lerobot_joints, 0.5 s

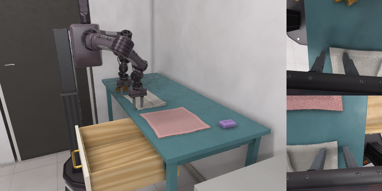R joints 89 70 -123 124 -61 -18 45, 320 -284 841, 0 0 -100, -100 -8 0, 40. L joints 88 2 -118 109 -64 -12 109, 289 -23 841, 0 0 -100, 100 7 0, 40. Torso joints 773. Base. Camera -13 -1513 1383, 27 90 -35, 95 -30 -3
{"right_j1.pos": 89.2, "right_j2.pos": 69.7, "right_j3.pos": -123.0, "right_j4.pos": 123.5, "right_j5.pos": -61.2, "right_j6.pos": -18.4, "right_j7.pos": 44.8, "right_grip.pos": 36, "left_j1.pos": 87.6, "left_j2.pos": 2.5, "left_j3.pos": -118.0, "left_j4.pos": 109.3, "left_j5.pos": -64.1, "left_j6.pos": -11.5, "left_j7.pos": 109.0, "left_grip.pos": 36, "t1.pos": 772.7, "forward.pos": 0.0, "left.pos": 0.0, "turn_left.pos": 0.0}

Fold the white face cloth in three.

{"right_j1.pos": 87.3, "right_j2.pos": 69.3, "right_j3.pos": -122.3, "right_j4.pos": 122.4, "right_j5.pos": -60.1, "right_j6.pos": -18.9, "right_j7.pos": 44.2, "right_grip.pos": 0, "left_j1.pos": 86.8, "left_j2.pos": 2.2, "left_j3.pos": -118.8, "left_j4.pos": 108.4, "left_j5.pos": -63.5, "left_j6.pos": -12.2, "left_j7.pos": 108.5, "left_grip.pos": 0, "t1.pos": 772.0, "forward.pos": -0.1, "left.pos": 0.1, "turn_left.pos": 0.0}
